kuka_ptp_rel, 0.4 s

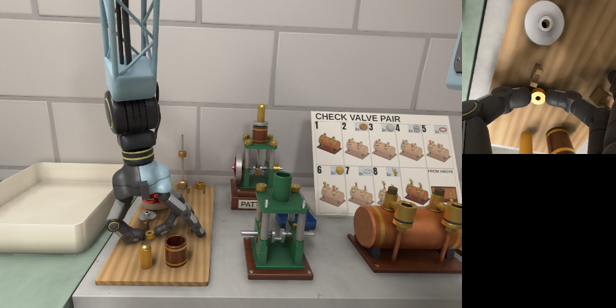R joints -75 71 -16 84 22 30 99, 393 636 17, 5 -6 -100, 64 -76 8, 17, tips 0 -22 158, 30 105 171, 0 18 160, -30 105 171. Torso joints 773. Base. Camera -63 310 376, 91 29 -29, 32 -95 4

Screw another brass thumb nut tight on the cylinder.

PTP_REL {A1 -1.12, A2 -6.58, A3 -1.45, A4 3.88, A5 -0.86, A6 2.93, A7 0.04}
GRIP(2.0)
SET_thumb({thumb_x 0.0, thumb_y 1.4, thumb_z 0.1})
SET_index({index_x 0.0, index_y -3.9, index_z 1.8})
SET_ring({ring_x 0.0, ring_y -2.1, ring_z 1.3})
